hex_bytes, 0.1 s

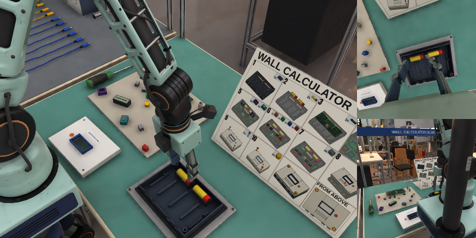R 10 702 499, 10 99 9, 64 0 -77, 55. Base. Camera 790, 0 73 68, 100 0 0

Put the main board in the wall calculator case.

8008008008008008009A572686A800
